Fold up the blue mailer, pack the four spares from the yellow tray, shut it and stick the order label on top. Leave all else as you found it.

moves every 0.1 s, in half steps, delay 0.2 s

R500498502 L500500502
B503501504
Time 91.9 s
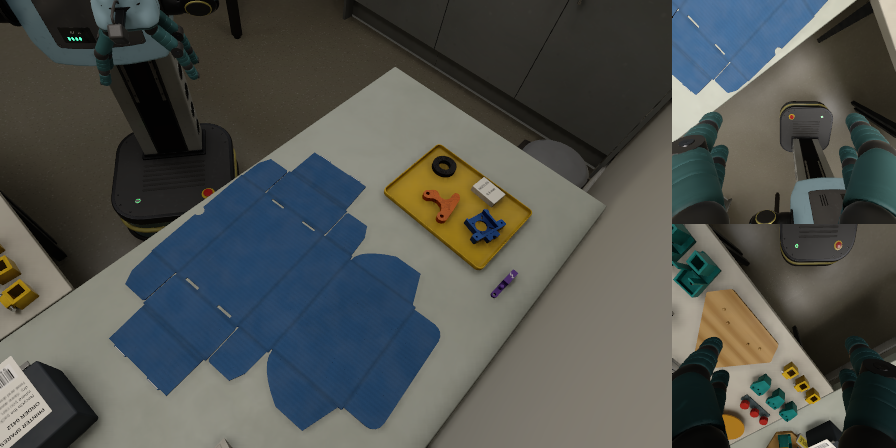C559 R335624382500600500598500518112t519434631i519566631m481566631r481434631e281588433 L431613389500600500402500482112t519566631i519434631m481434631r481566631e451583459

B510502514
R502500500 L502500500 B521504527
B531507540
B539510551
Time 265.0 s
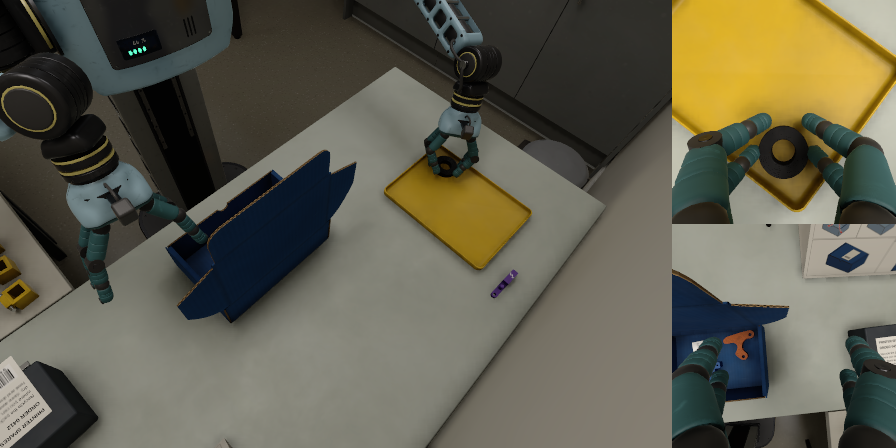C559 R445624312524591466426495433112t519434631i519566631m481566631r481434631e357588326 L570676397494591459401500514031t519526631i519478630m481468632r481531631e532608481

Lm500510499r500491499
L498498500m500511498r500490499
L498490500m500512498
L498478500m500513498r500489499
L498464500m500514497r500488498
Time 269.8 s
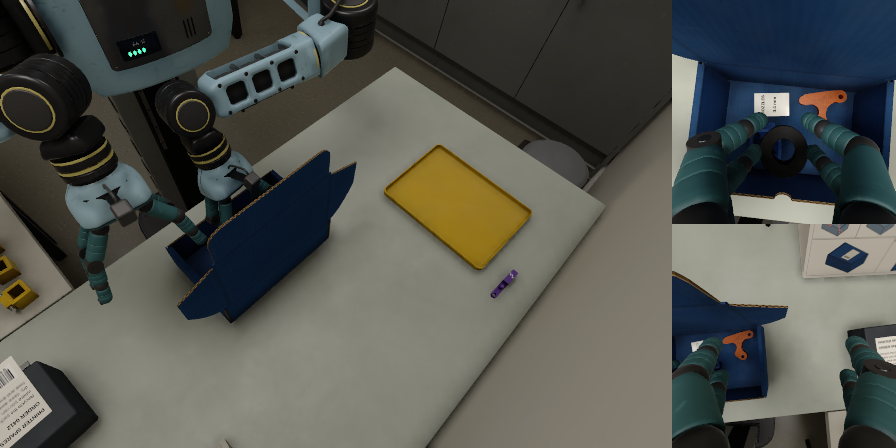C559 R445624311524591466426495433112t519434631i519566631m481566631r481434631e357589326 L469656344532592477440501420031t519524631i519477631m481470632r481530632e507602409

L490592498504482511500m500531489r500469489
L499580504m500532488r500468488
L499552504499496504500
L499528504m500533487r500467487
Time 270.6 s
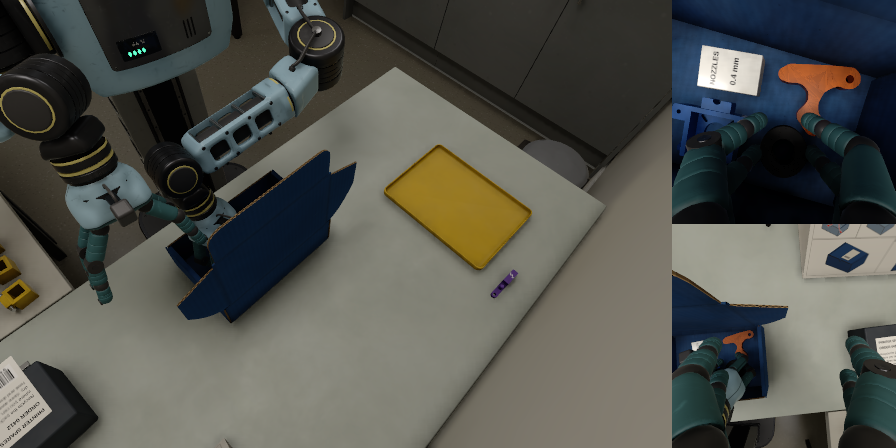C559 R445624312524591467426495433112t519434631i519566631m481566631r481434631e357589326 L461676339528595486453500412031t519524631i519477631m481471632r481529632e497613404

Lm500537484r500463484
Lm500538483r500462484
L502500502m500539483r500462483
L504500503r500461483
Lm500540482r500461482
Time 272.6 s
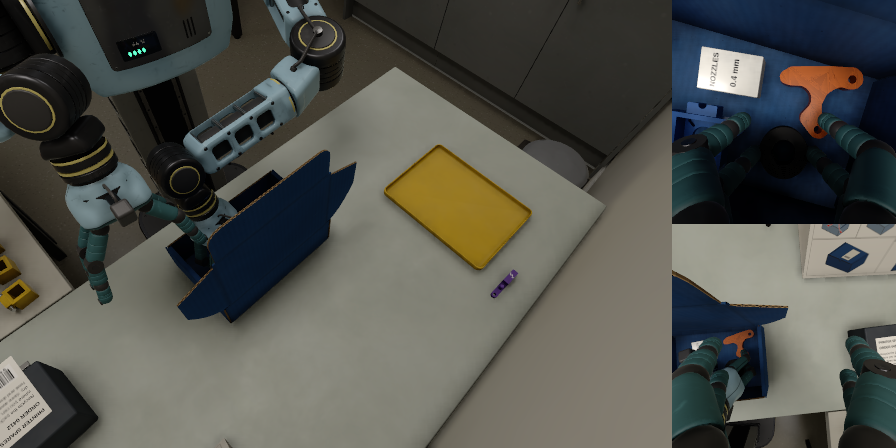C559 R445624312524591467426495433112t519434631i519566631m481566631r481434631e357589326 L462677339528595485453500412062t519539631i519461631m481470631r481530630e497613404

Lm500514496r500487497
Lm500512497r500488498
Lm500511497r500490498
Lm500509498r500491499
Lm500508499r500493499
Lm500507499r500494500
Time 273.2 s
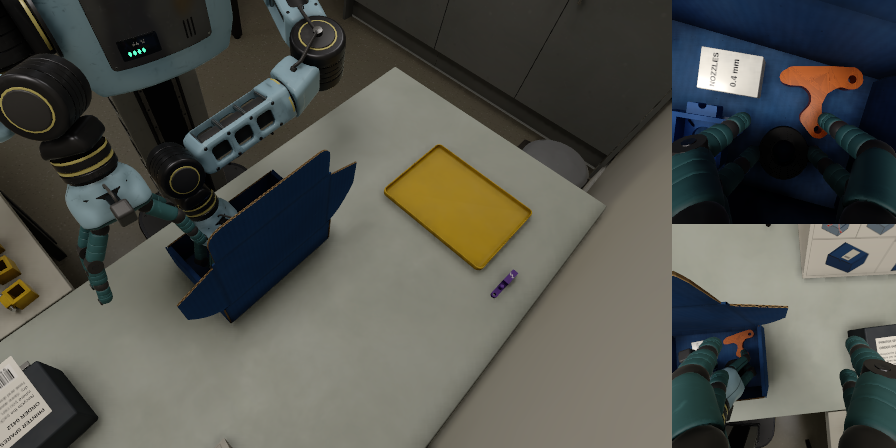C559 R445624312524591467426495433112t519434631i519566631m481566631r481434631e357589326 L462677339528595485453500412062t519539631i519461631m481469630r481531630e497613404

Lm500505500r500495500
Lm500504500r500497500
Lm500502500r500498500
Lm500501500r500499500
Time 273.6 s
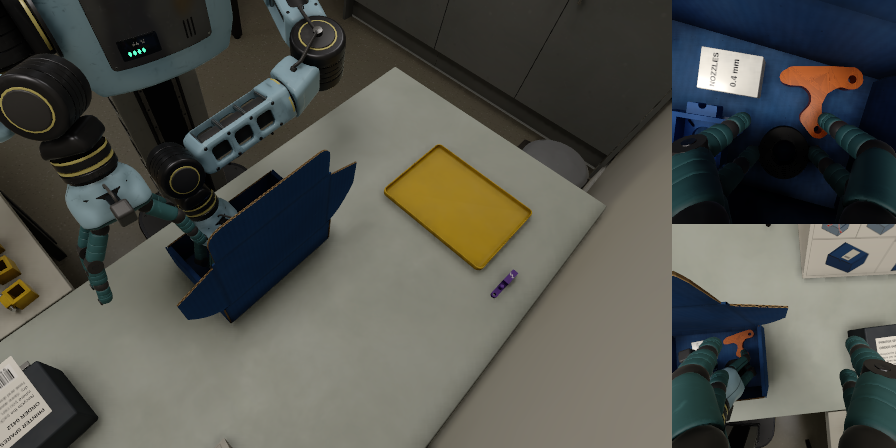C559 R445624312524591467426495433112t519434631i519566631m481566631r481434631e357589326 L462677339528595485453500412062t519539631i519461631m481468630r481532631e497613404

Lm500500501r500500499
Lm500499501r500501500
Lm500498500r500502500
Lm500498500r500503501
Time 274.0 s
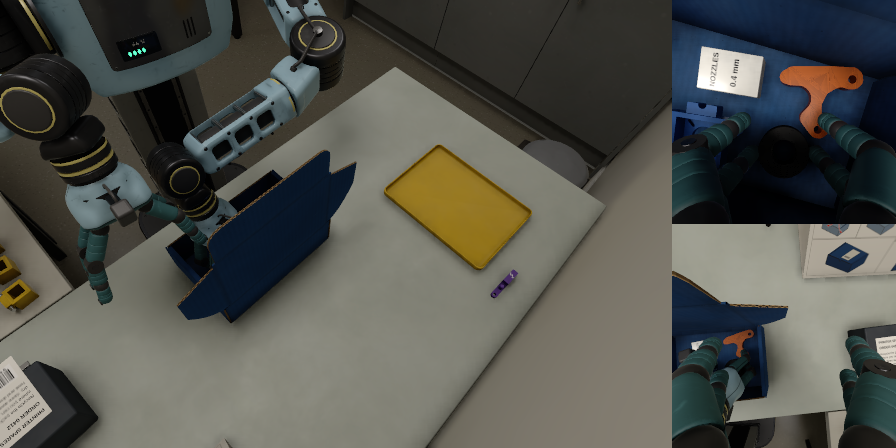C559 R445624312524591467426495433112t519434631i519566631m481566631r481434631e357589326 L462677339528595485453500412062t519539631i519461631m481467631r481533631e497613404

Lm500496500r500504500
Lm500496500r500504500
Lm500496500
Lr500502500
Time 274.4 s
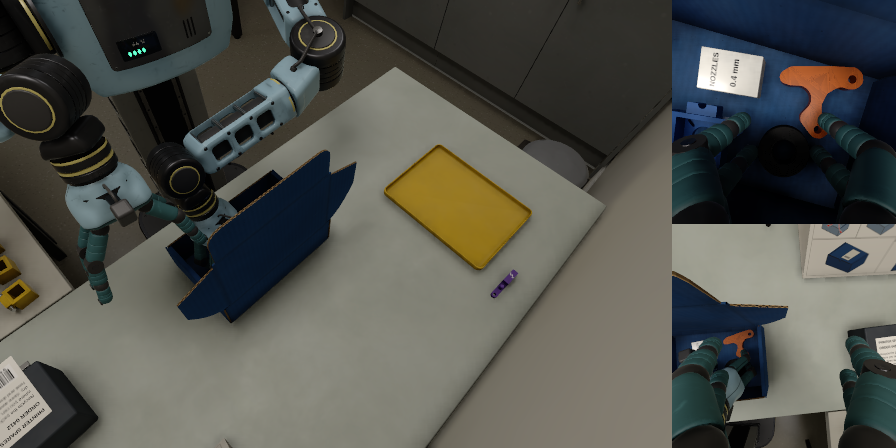C559 R445624312524591467426495433112t519434631i519566631m481566631r481434631e357589326 L462677339528595485453500412062t519539631i519461631m481465631r481536631e497613404

L499494504
L499488504
L502466502
L504432501
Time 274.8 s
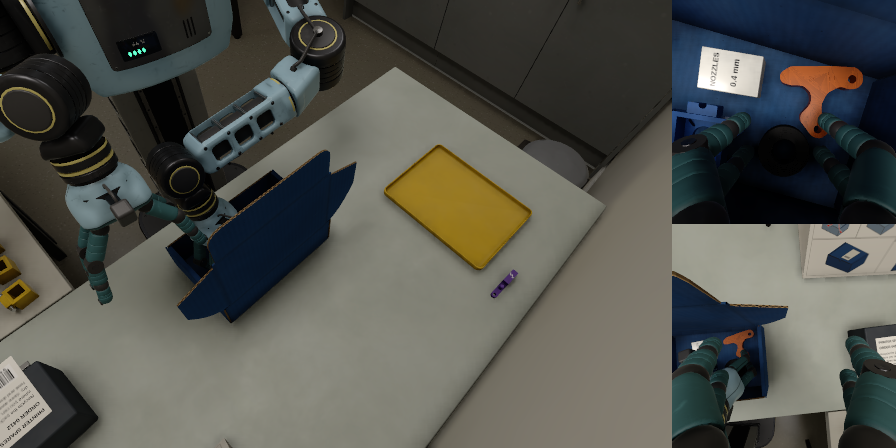C559 R445624312524591467426495433112t519434631i519566631m481566631r481434631e357589326 L462676339528595485453500412062t519539631i519461631m481461631r481538631e497613404

L507402497
L509386495
L509400495
L507434497
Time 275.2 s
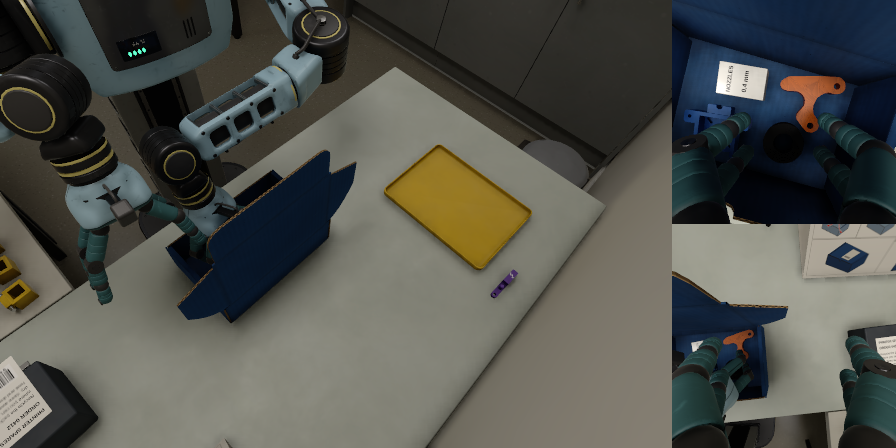C559 R445624312524591467426495433112t519434631i519566631m481566631r481434631e357589326 L462666339527595485453500412062t519539631i519461631m481461631r481539631e498609404

hold
hold
hold
hold
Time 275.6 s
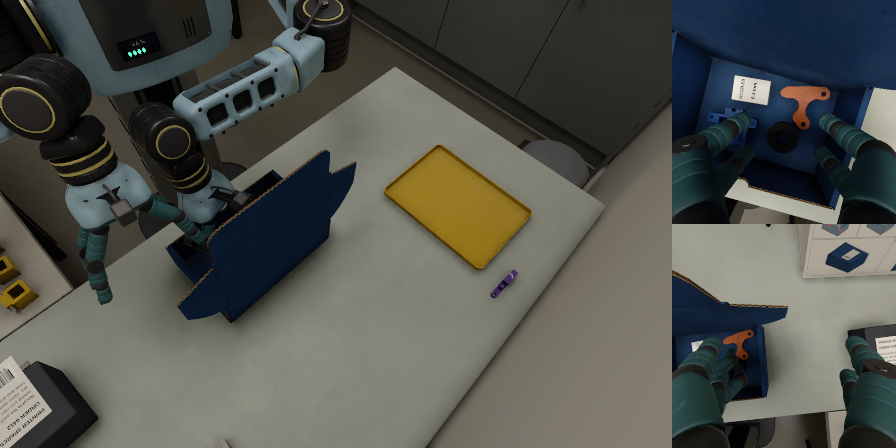C559 R445624312524591467426495433112t519434631i519566631m481566631r481434631e357589326 L463655338527595485453500412062t519539631i519461631m481461631r481539631e499603404

hold
R493504495504514499500t500512500i500488500m500488500r500512500 L531486531499486506500t500488500i500512500m500512500r500488500
R486510488511530498500 L563474561498472510500
R480516483514542498500t500512500i500488500m500488500r500511500 L590464583496460514500t500488500i500512500m500512500r500488500
R479516480516546499500t500511500i500489500m500489500r500510500 L601460593498456514500t500493498i500511498m500511498r500489498
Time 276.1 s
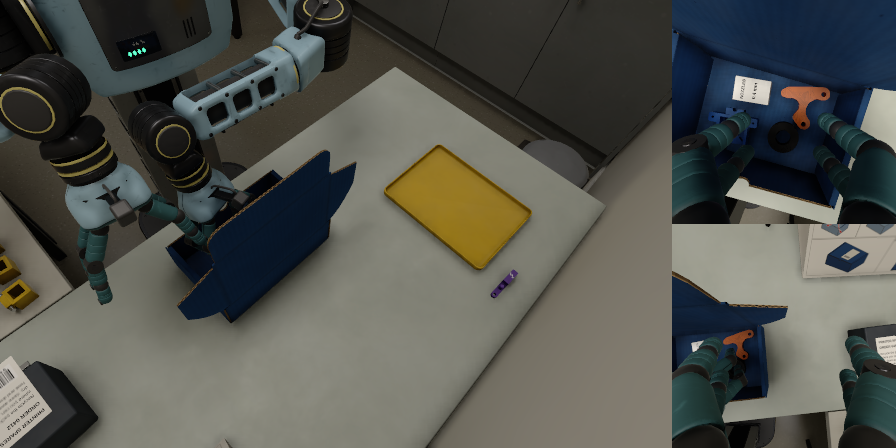C559 R444624311523591467425495434112t519436631i519564631m481564631r481436631e357589326 L464655339527595486454500411059t519537631i519463631m481463631r481537631e500603404

R477518478516548499500t500512500i500489500m500488500r500511500 L602458595498454514500t500497500i500503500m500503500r500497500
R475518478517548497500t500511500i500489500m500489500r500511500 L602458597498454514500t500492498i500512497m500512497r500488497e586478597
R475518478517548497500t500511500i500489500m500489500r500510500 L600458597498454514500t500500501i500499501m500499501r500502501e578470606
R475518480517548497500t500511500i500489500m500489500r500510500e498506500 L600458597500452514500
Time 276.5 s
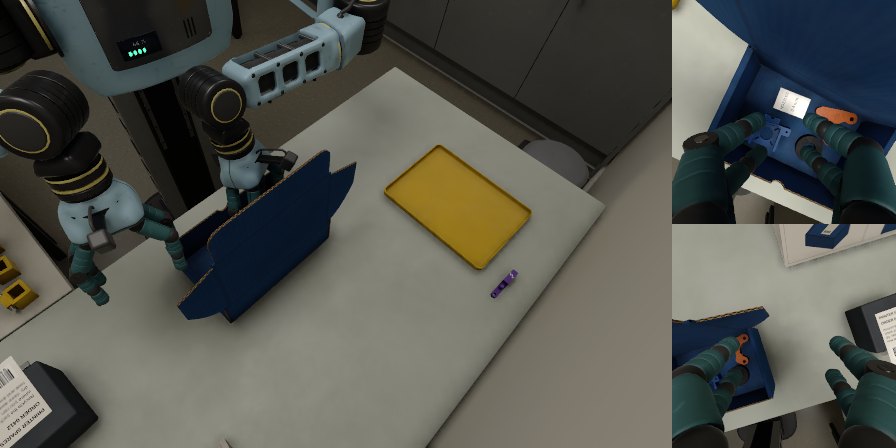C559 R441627308517594470411501454081t519453631i519549631m481549631r481450632e357590326 L479649352522597489475495403033t519525631i519476631m481476630r481524630e515602416

R477518478517548497500t500512500i500489500m500489500r500511500 L602460597500452514500t500504501i500495501
R479516478517548497500t500512500i500489500m500489500r500511500 L602458597500452514500
R481516479516546499500t500505500i500489500m500489500r500511500 L599460593500454514500r500501500
R485514477516546499500t500505500i500495500m500495500r500505500 L594462584498454514500
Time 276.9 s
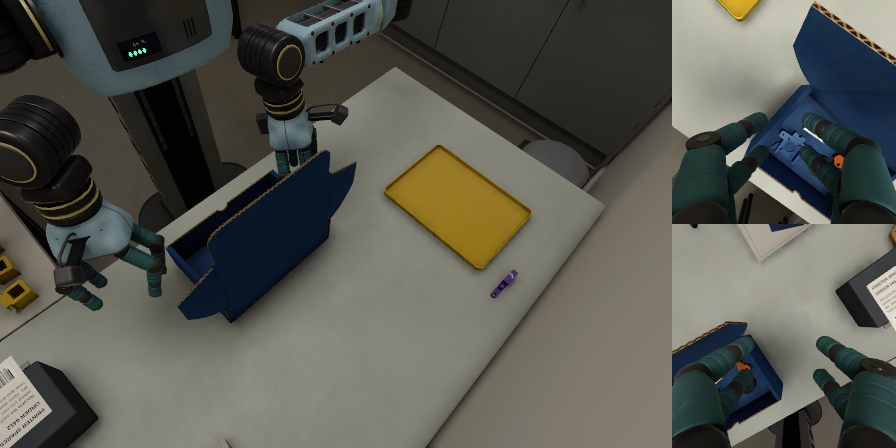C559 R437630304512596475403506476058t519464631i519538631m481538631r481460632e356591326 L492643365518598492498492400031t519524631i519477631m481477631r481524631e528598434

R492510476516546499500i500495500m500495500r500506500 L582468558498452514500
R498508477517548497500t500503499i500496499m500496499r500504499 L566474529498452514500
R506506477517548497500t500506499i500490498m500490498r500510498 L553480498499452516500
R514504478517548497500t500500499i500499500m500499500r500502500 L542484476497454516500
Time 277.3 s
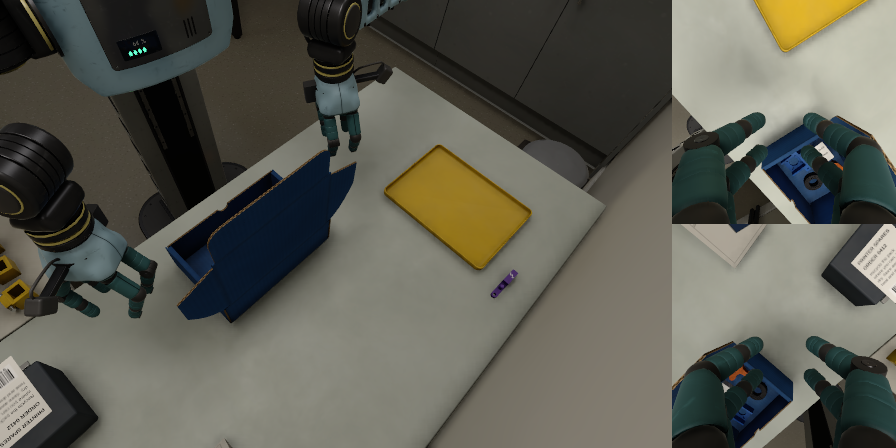C559 R435633300507598483401508506039t519474631i519528632m481528631r481470632e357592325 L509636380511599494527491404035t519526631i519475631m481475631r481525631e533598452

R524500477517548497500t500499500i500501500 L534486463498454514500
R532496479517548497500 L529488458498454514500
R538492480517548497500r500499500 L528490454496452514500
R542490480517548497500 L525490455496456512500
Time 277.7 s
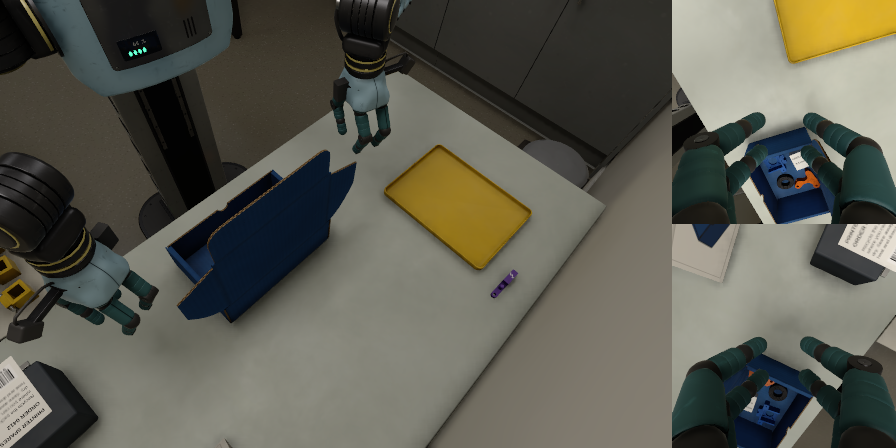C559 R436634296505599491406508533032t519476630i519524631m481524631r481476631e361592324 L517634378503600495551494414035t519526631i519475631m481475631r481525631e534598453

R546490479517548497500 L519492469497468508500
R544490481515544496500
R530494487511532498500 L503498494498492502500
hold
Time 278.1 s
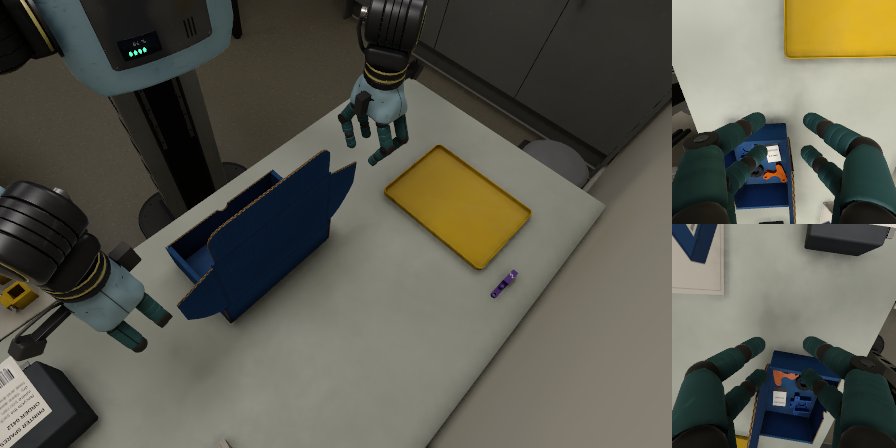C559 R443633293506600500418505557035t519475631i519526631m481525631r481475631e371591324 L521632371498600494571497429035t519526631i519475631m481475631r481525631e532598447

hold
hold
R500498502
hold
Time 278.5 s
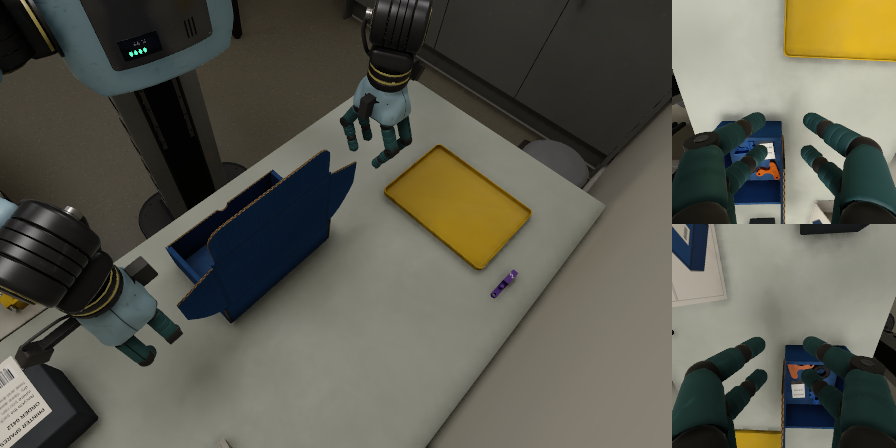C559 R447632291507600504427502568035t519475631i519526631m481525631r481475631e376591324 L522632370497600493573497432035t519526631i519475631m481475631r481525631e532598447

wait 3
L498498502
hold
hold
R522510526502500502500t500504500i500495500m500495500r500505500 L475510478502500502500t500495500i500505500m500506500r500495500
R545520548 L455520454504500503500
R563526565504500503500t500504500m500494500r500505500e546502503 L439526436504500503500t500495500m500506500r500495500
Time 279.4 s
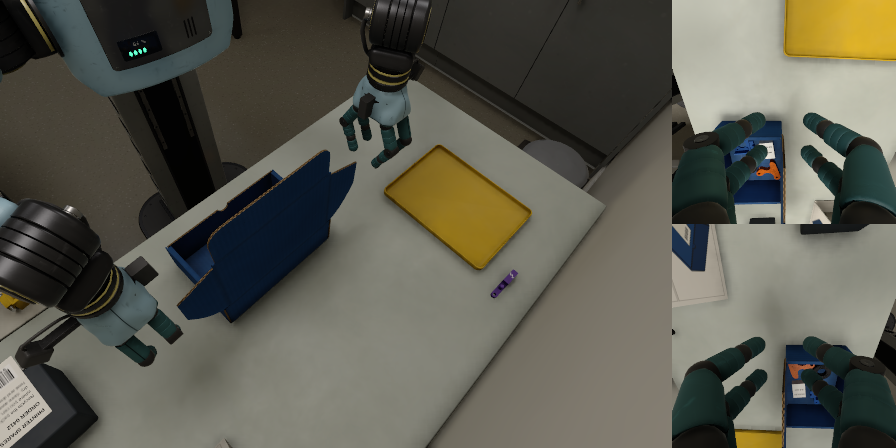C559 R447632291507600503427503569035t519475631i519526631m481525631r481475631e376591324 L522632370497600493573497432035t519526631i519475631m481475631r481525631e532598447

R562524567502500502500t500504500i500495500m500494500r500505500e544498505 L437524435t500494500i500505500m500506500r500495500
R544514552t500504500i500495500m500494500r500505500 L453514454t500494500i500505500m500506500r500495500
Rt500504500m500494500r500505500 L472506475t500494500i500505500m500506500r500495500
R508500515t500504500i500495500m500494500r500505500 Lt500494500i500505500m500506500r500495500
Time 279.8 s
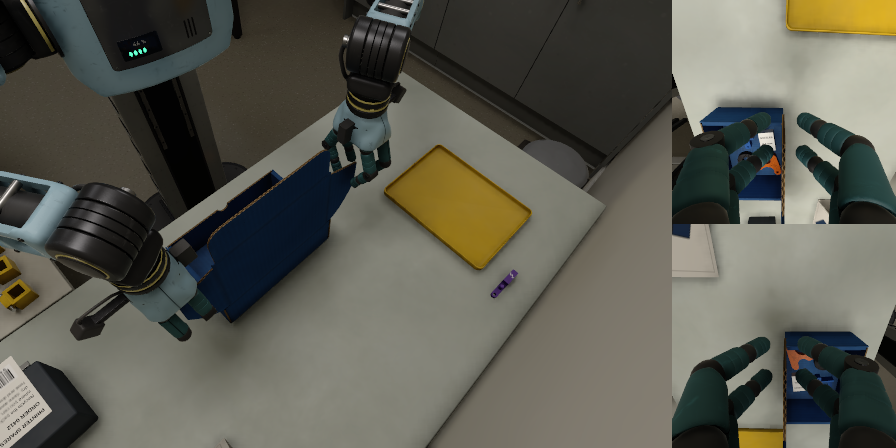C559 R457636300505600505427501568024t519480631i519520631m481519631r481481631e381591324 L513636360496600495573500432022t519518631i519481631m481482631r481519631e529598437

Rt500504500i500495500m500494500r500505500 Lt500494500i500505500m500506500r500495500
Rt500504500m500494500r500505500 Lt500494500i500505500m500506500r500495500
R500500502500502500500t500504500i500495500m500494500r500505500 L498500502500498500500t500494500i500505500m500506500r500495500
R497500506500514498500t500504500i500495500m500494500r500505500 L495498505498486502500t500494500i500505500m500506500r500495500
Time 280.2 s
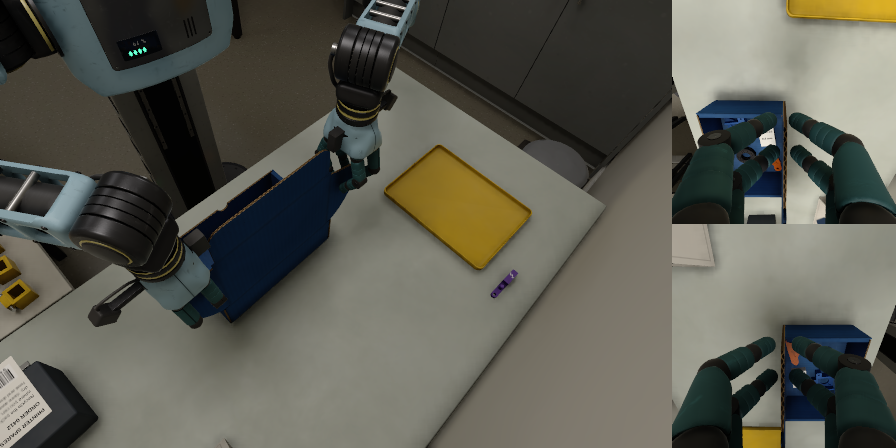C559 R458636303505600504427501569013t519485631i519514631m481512631r481486631e383591324 L511636358496600495573500432009t519511631i519486631m481489631r481514631e528598434

R494498509500526498500t500504500m500495500r500505500 L491498509498474502500t500499499i500505500m500501499r500495500
R492498513502536498500t500504500i500495500r500505500 L488498510498464502500i500505500r500495500
R490498515502542498500t500499500i500495500m500499499r500500499 L486500510498458502500t500497499i500501500m500504499r500499500
R490500515502544498500r500499499 L487500508498456502500t500488496i500510495m500516493r500489495
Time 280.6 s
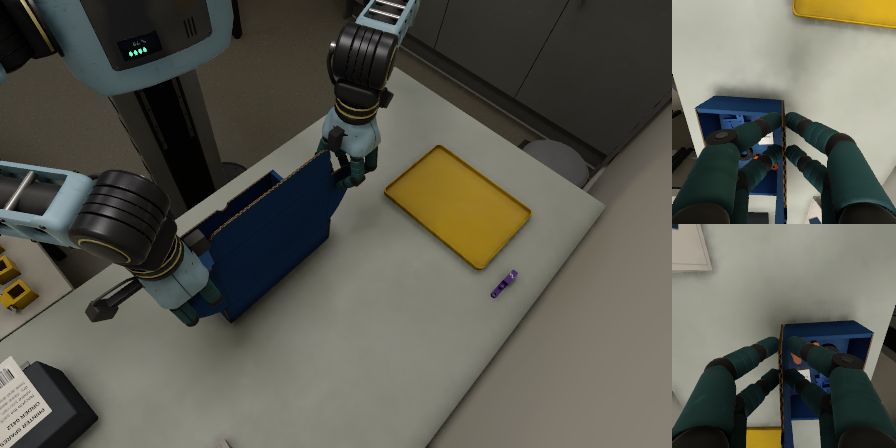C559 R458637303506600504431501573005t519489631i519510631m481507632r481490631e382591324 L510636358496600494577500436001t519507632i519491631m481492632r481509631e528598435

R490500515500544498500t500505498i500495497m500490495r500508496 L485498508498456502500t500481491i500520488m500528485r500479488
R492500515500544498500t500515494i500485491m500479489r500521490 L485498508498456502500t500477486i500528481m500534477r500472481
R492498515502544498500t500522489i500476483m500470481r500530482 L487498508498456502500t500478487r500473482
R493498517502544498500t500521488i500475482m500468479r500529481 L485498508498456502500i500527482
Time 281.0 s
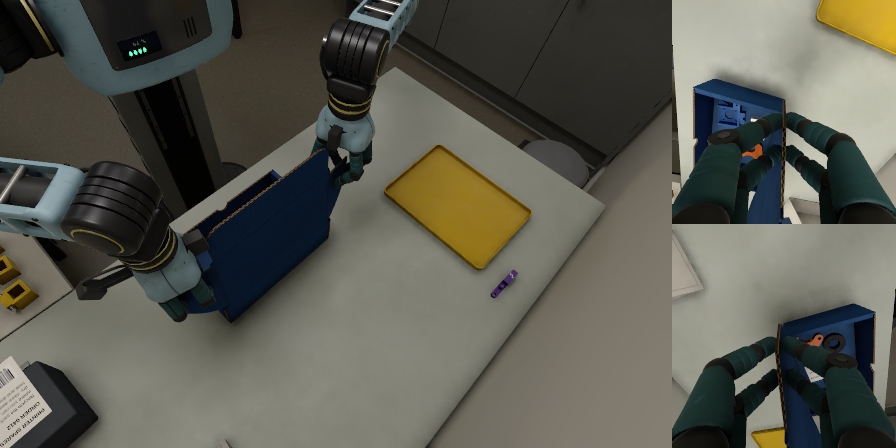C559 R457637305508600503453501588000t519489631i519505630m481507631r481492631e379591324 L508636359497600492591500458000t519506631i519493631m481493632r481506631e529599436

R495498517502544498500t500520489i500475483r500528482 L485498506498456502500t500479488m500532478
R495498517500544498500m500468479 L483498505498456500500
R497498518501544496500 L483500503498456500500
R497498518501544496500 L484500501498456500500
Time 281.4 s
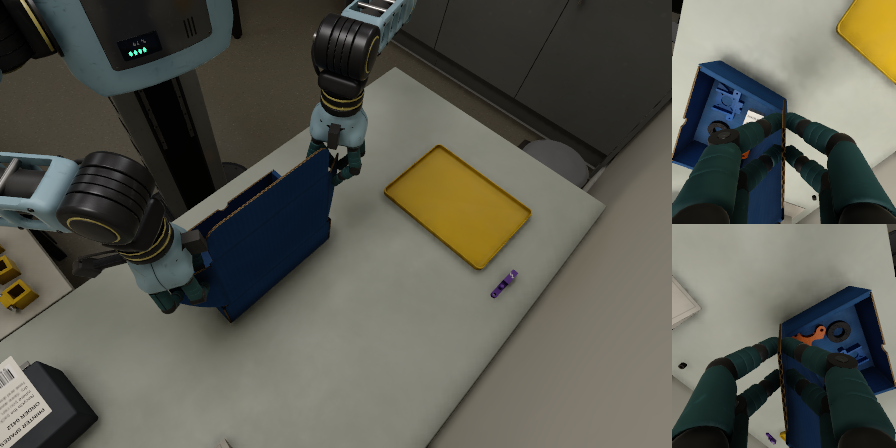C559 R456637307509600502472501596000t519491630i519504629m481507631r481494630e376591324 L506636360498599490598500478000t519506631i519493630m481493632r481506630e529599437

R499498518501544496500 L484500501498456502500
R499498518500544498500 L484498501496456501500
R499498518500544498500 L484498501496456501500
R501498518500542498500 L484498499496458499500
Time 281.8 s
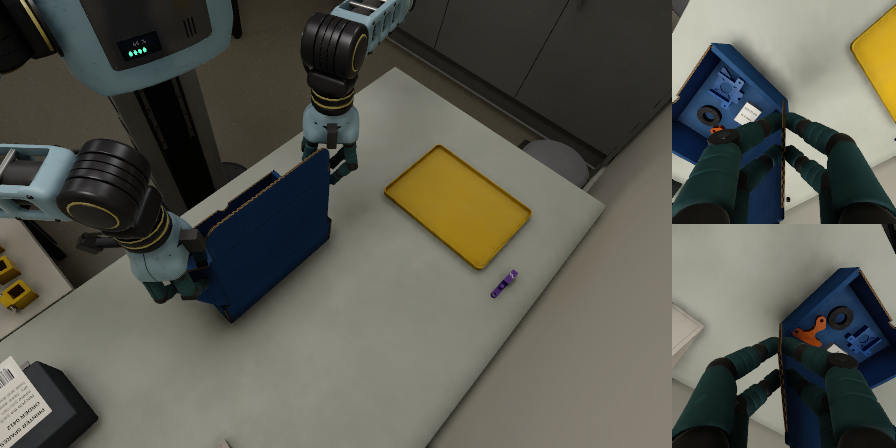C559 R455637310512599499500501600000t519491630i519504629m481506631r481494630e374591324 L503636360501599489600500506000t519506631i519493630m481493632r481506630e529598436

R503498517500542498500 L484498497498458500500
R503498517500542498500 L486500498498458500500
R506498515501540496500 L486500496498458500500
R506498515499540496500 L486500496496460499500
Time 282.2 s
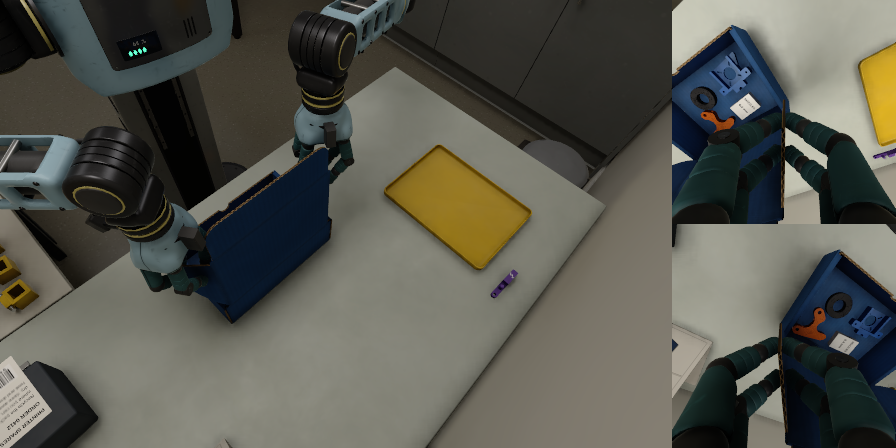C559 R456637312512599497523501597000t519491630i519504629m481506631r481494630e373590324 L501636360504599488596500529000t519506631i519493630m481493632r481506630e528598435

R506498515498540498500 L485498495496460499500
R505498517500540498500e506488503 L485498495496460499500
R504498515500536498500r500529481 L486498496498464500500
R501500508500516498500 L494500499498484500500
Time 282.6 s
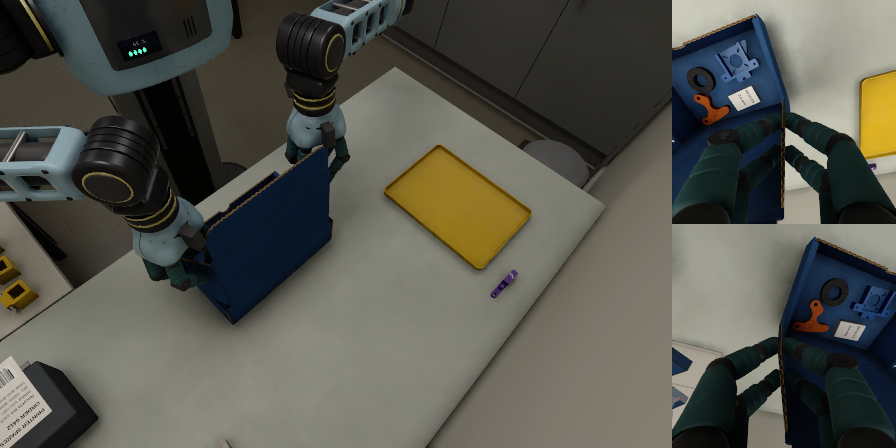C559 R456637314512599494542501591000t519491630i519504629m481506631r481494630e374590324 L499636359506599488588500548000t519506631i519493630m481493632r481506630e527597434

R498498500500490500500 L502500502500510500500
R495498493500472500500 L507500507500528500500
R493498491502462502500 L511498508502538500500
R494498489502458502500 L513498508502542500500
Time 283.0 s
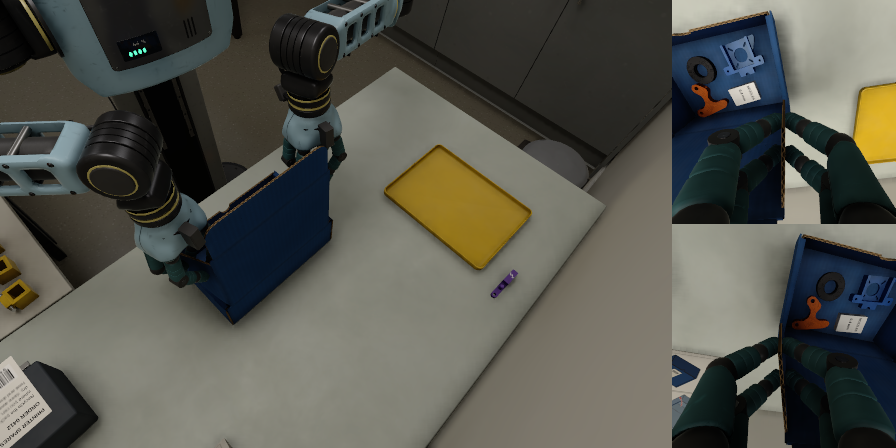C559 R457637315512599493551500586000t519491630i519504629m481506631r481494630e374588324 L498636359508599489583500556000t519506631i519493630m481493631r481506630e527597432

R494498489500458502500 L513498508502542500500
R494498487500456502500 L513500508502544500500
R496498487500454502500 L515500506502546500500
R496500485500452502500 L515498506502550500500
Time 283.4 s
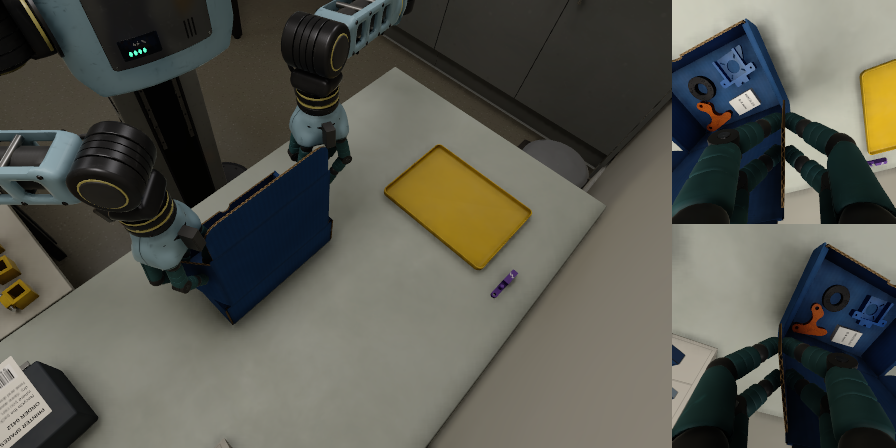C559 R456636313512599496530500595000t519491630i519504629m481506631r481494630e373589324 L500636360505599488593500536000t519506631i519493630m481493631r481506630e528598434

R496500485500452502500 L515498506502548500500
R497498491500466502500 L511498506500534500500
R499498496
R498498500500492500500 L502498502500508500500
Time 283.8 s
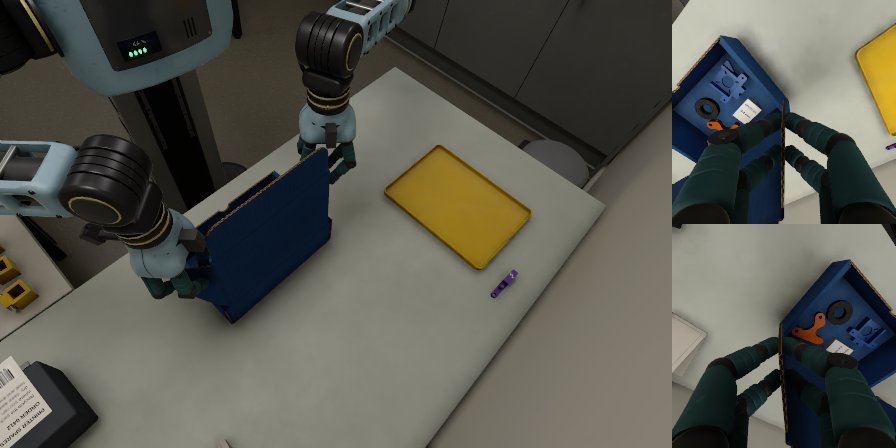C559 R455637310512599499504500600000t519491630i519504629m481506631r481494630e374590324 L503636360501599489599500510000t519506631i519493630m481493632r481506630e529599436

hold
hold
hold
Rt500515493i500481489m500475486r500523487 Lt500484492i500522487m500525485r500479487
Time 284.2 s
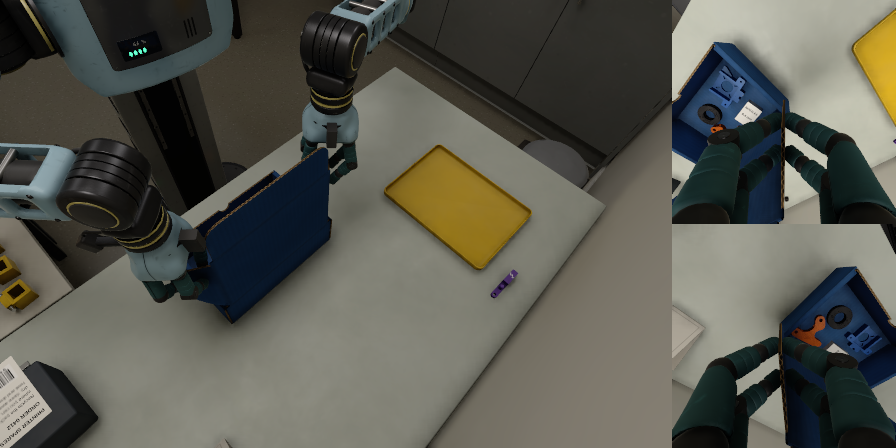C559 R455637310512599500498500600000t519491630i519504629m481506631r481494630e374591324 L503636360501599489600500505000t519506631i519493630m481493631r481506630e529599437

Rt500505498i500493497m500491496r500508496 Lt500495498i500508497m500509496r500493497
Rt500499500i500501500m500501500r500499500 Lt500501500i500499500m500499500r500501500
Rt500497500i500503500m500503500r500497500 Lt500503500i500497500m500497500r500503500
Rt500495500i500505500m500505500r500495500 Lt500505500i500495500m500495500r500505500
Rt500493500i500509500m500509499r500492500 Lt500509500i500491500m500491499r500509500
Ri500509501m500507499 Li500494500m500493499
Lr500505500
Rr500498500 Lt500501500m500499500
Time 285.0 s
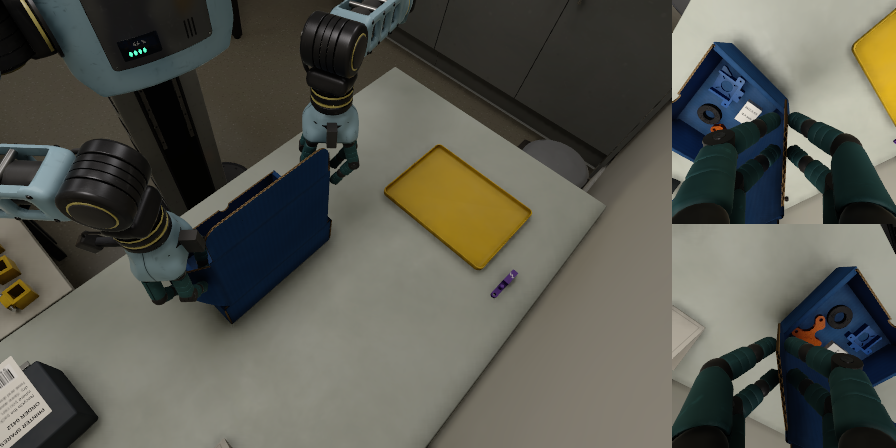C559 R455637310512599500499500600008t519485631i519509630m481512632r481488631e374591324 L503636360501599489600500505008t519512631i519488631m481488632r481512631e529599437

Rt500502500
R498498502500498500500 L501498504500502500500
R490494496500488502500 L504496511500510500500
R479490493500478502500 L508490524500522500500
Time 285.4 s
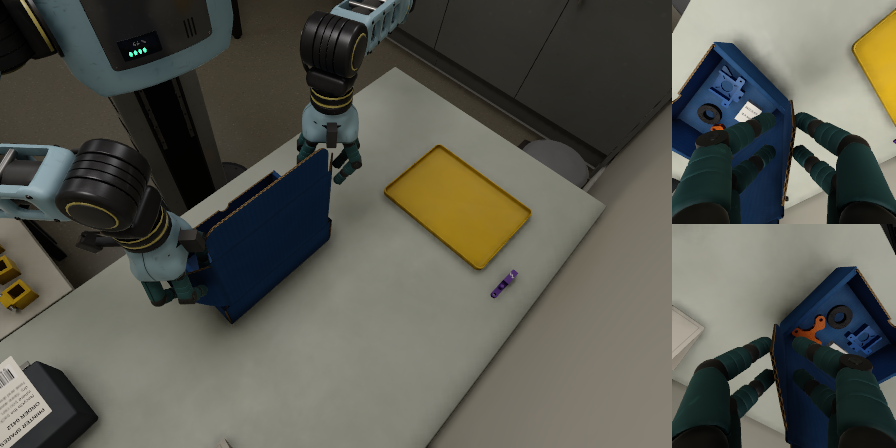C559 R455637310512599500499500600017t519483631i519516631m481517631r481484631e374591324 L503636360501599489600500505016t519517631i519484631m481484631r481516631e529599437

R447476488500476502500 L515480555500526500500e517492545
R422460483498478500500 L522472580500528498500e523490571
R432430485494478499500 L528474575500532498500
R461404490490472500500 L534482552501540496500
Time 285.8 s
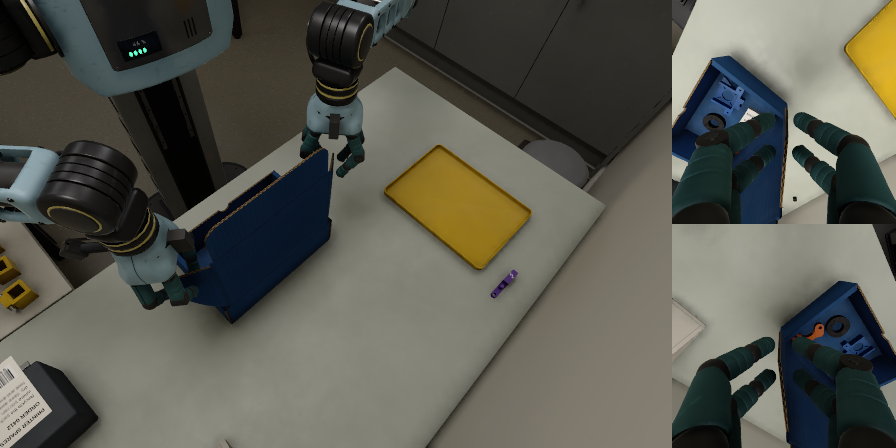C559 R451634308511599501488500599016t519484631i519516631m481517631r481484631e372591324 L505635365500599489600500494016t519516631i519484631m481484631r481516631e530598440

R499384492486466500500 L539490522503546496500
R525378496484464499500 L544498503503548494500
R544380503484462499500 L544502491501550494500
R554388515482460499500e568442517 L541502486501550494500
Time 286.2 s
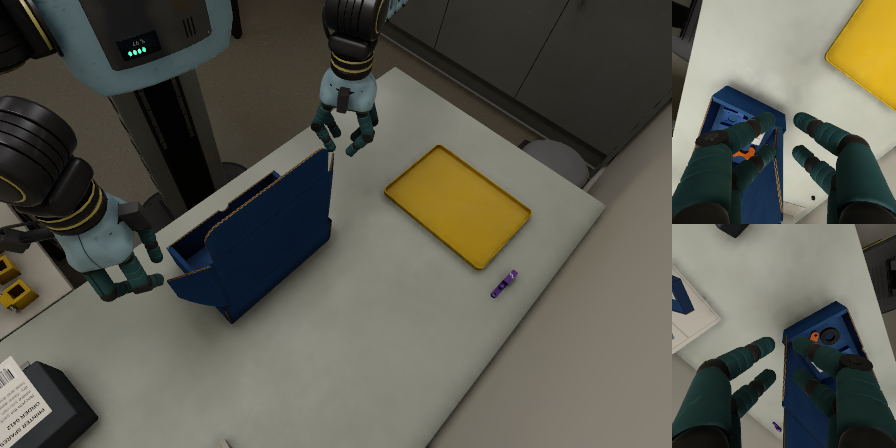C559 R444622306512599498475505597016t519484631i519516631m481517631r481484631e366587325 L510632373499599489597498476016t519516631i519484631m481484631r481516631e533598449

R571416536482460499500 L539502484499550494500
R586446556482460499500 L539502484499550494500
R600472571482462497500 L539504484499548494500
R605486578482462497500 L539504482499548494500
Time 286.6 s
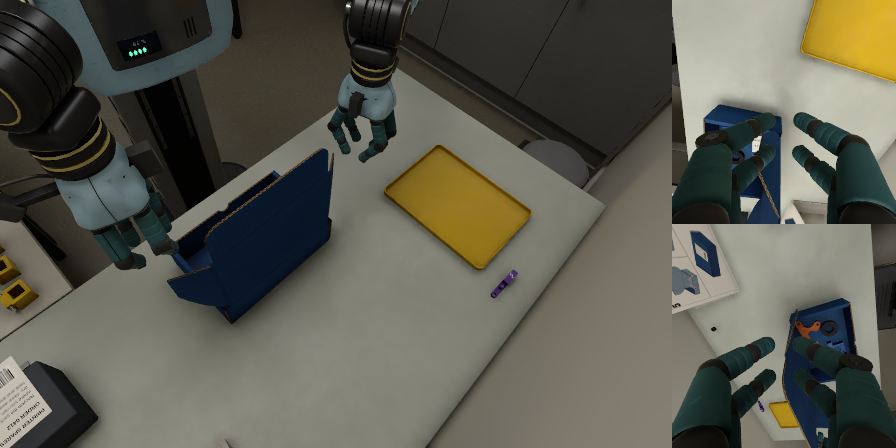C559 R454603308513599491453514587016t519484631i519516631m481517631r481484631e376579327 L517632370499600490585496447016t519516631i519484631m481484631r481516631e533598448

R606494582482462497500 L538504480499550492500
R601496579484464497500 L534506475499548492500
R572498558488474498500 L517512458499544494500
R539500533 L499518443499536496500
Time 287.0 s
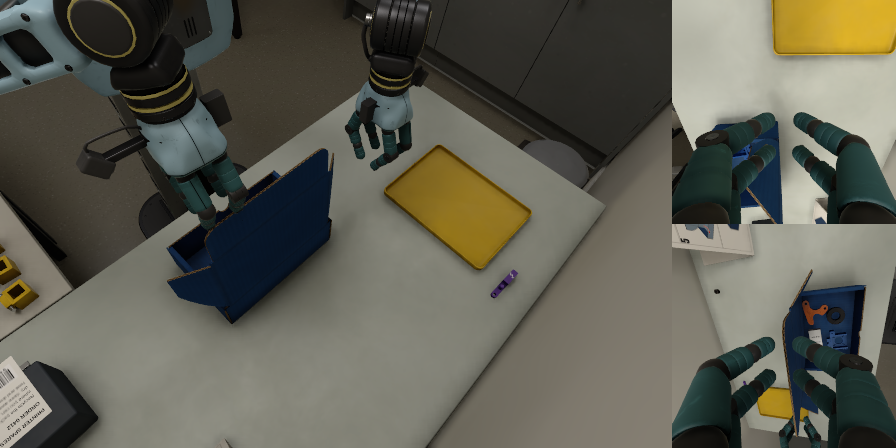C559 R472601320516597484436523573016t519484631i519516631m481517631r481484631e389575331 L524633367500600490567493426016t519516631i519484631m481484631r481516631e532598447

L490516450
L487510468501512496500
R496498501500498498500
R497498504
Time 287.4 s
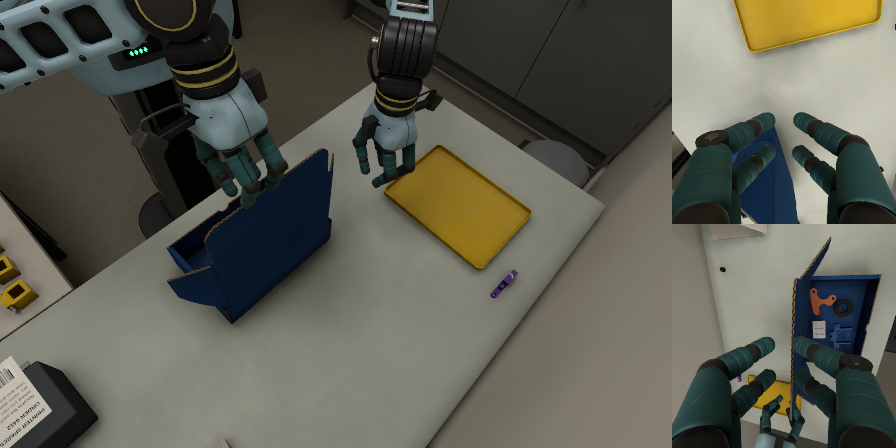C559 R479601325518597482430526566016t519484631i519516631m481517631r481484631e397574334 L525636360500600490552492415016t519516631i519484631m481484631r481516631e530599440

L500498502498500500500
hold
R498502502t500504500i500496500m500496500r500505500 Lt500506500i500494500m500494500r500505500
R491510505500502500500 Lt500514500i500486500m500486500r500514500
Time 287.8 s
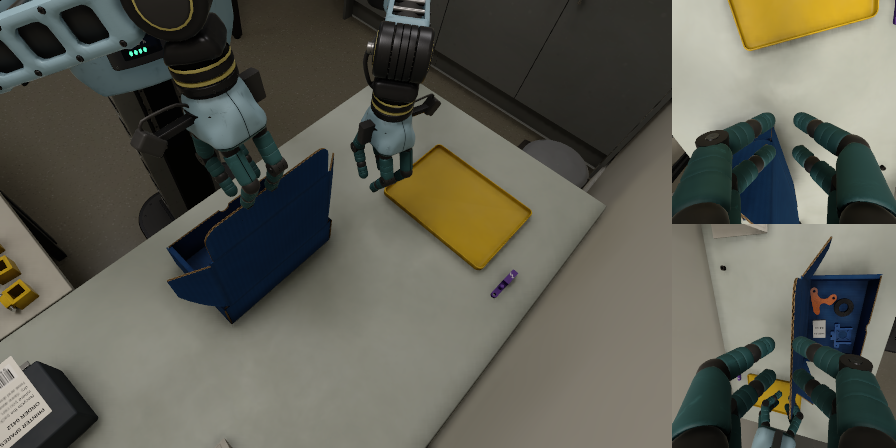C559 R479601325519597482429526566016t519484631i519516631m481517631r481484631e396574333 L525636359500600490551491414016t519516631i519484631m481484631r481516631e529599438

R486520510i500496500m500496500 Lr500513500
R488518510t500504500i500496500m500495500r500505500
R492514509500502500500t500504500i500496500r500505500
R495512503i500496500m500496500r500505500
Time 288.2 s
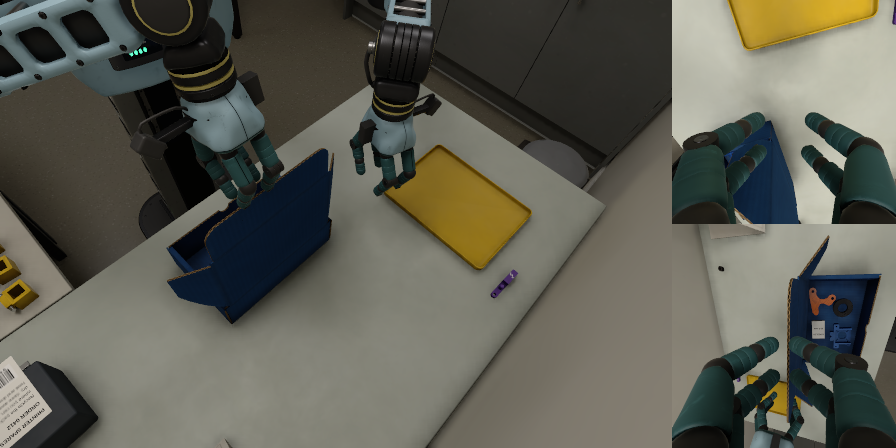C559 R478602326519597482430526566009t519488631i519513631m481513631r481488631e395574333 L525636359500599490551491414037t519527632i519474631m481474632r481526631e530599439

R498514502t500504500i500496500m500495500r500505500 L498500502
R498514502t500504500i500496500r500504500
R495514503t500504500i500496500m500495500
R493510507t500505498i500491496m500491496r500510496
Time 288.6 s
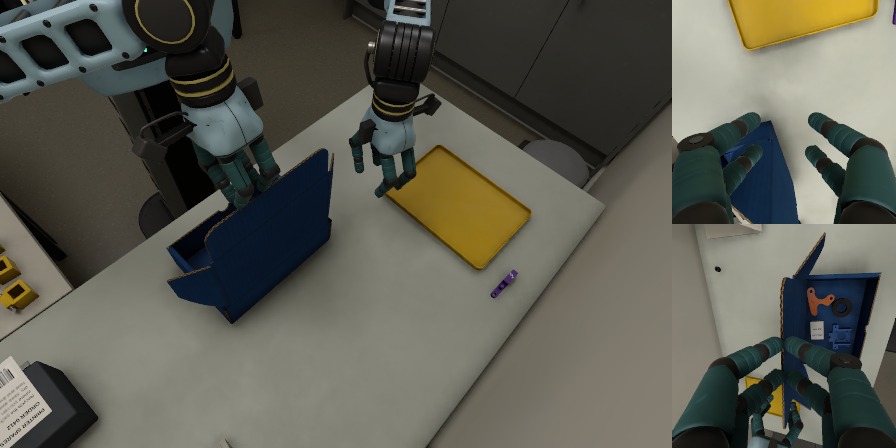C559 R477605327519597482431526567000t519492631i519508631m481508631r481494631e394575332 L525636359500599490551491414044t519530631i519470631m481470631r481530631e530599439

R488508510t500508496i500487494m500486494r500514493
R481510517t500515492i500476486m500476486r500525485
R474512524t500523485i500466474m500465474r500535473
R469516527t500523485i500465474m500465473r500536473
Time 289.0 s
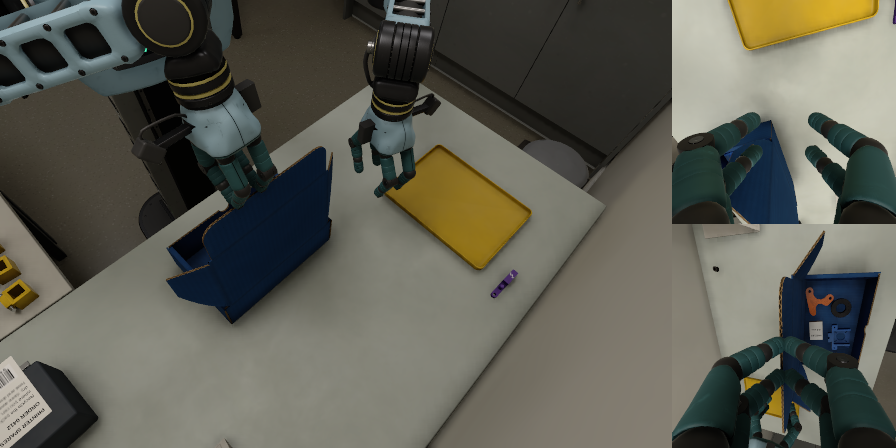C559 R476606328519596482431527567000t519495630i519506631m481506631r481495631e393576331 L524636359500599490551491414044t519530631i519470631m481470631r481530631e530599439

R469518527
R474520524t500520488i500468477m500468477r500532477
R476524521t500516491i500473483m500473482r500527483
R481526517t500512494i500478488m500478487r500522488
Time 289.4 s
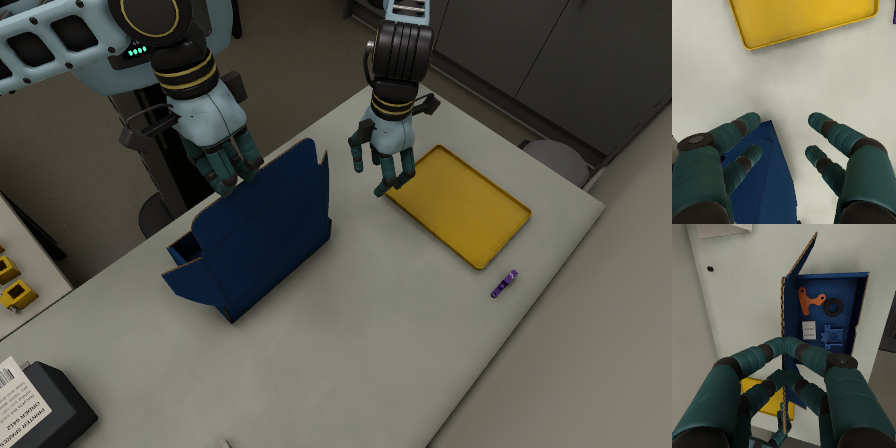C559 R472607332520596481431527567000t519496629i519505630m481506631r481496630e389576330 L524636359500599490551491414044t519530631i519470631m481470631r481530631e530599438

R483526516t500508496i500484492m500484491r500516492
R483528516t500504498i500490495m500490495r500510496
R481532517t500503499i500492496m500491496r500508497e485504495
R479536519r500507498
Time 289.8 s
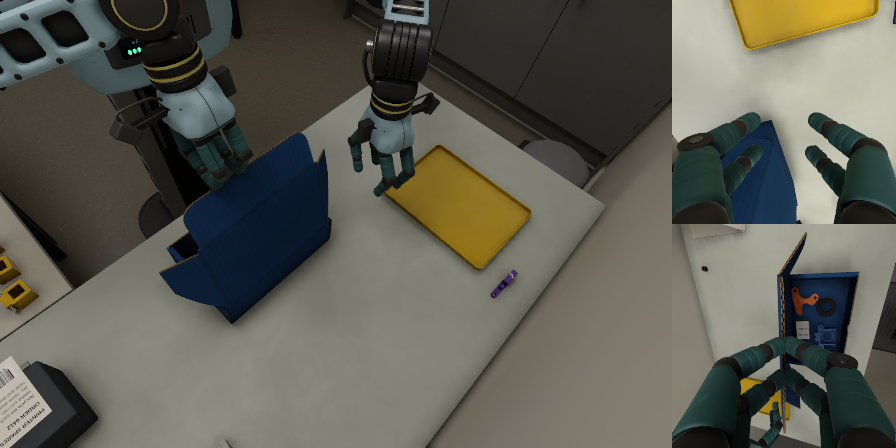C559 R468608335520596481431527567000t519496629i519506631m481507631r481497630e386577329 L524636359500599490551491414044t519530631i519470631m481470631r481530631e530599438

R478542521
R478548521
R479550519
R481550517
